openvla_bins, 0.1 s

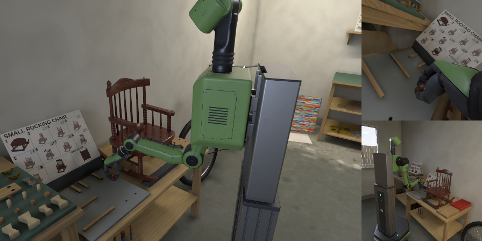R -330 273 1207, -3 92 38, -98 -10 18, 14, tips 15 31 124, 24 58 125, 6 61 125, -10 43 56. Base. Camera 838, 3 -92 -39

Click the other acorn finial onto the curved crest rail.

129 109 131 127 137 132 0 129 129 128 128 127 129 128 127 128 128 128 128 128 128 128
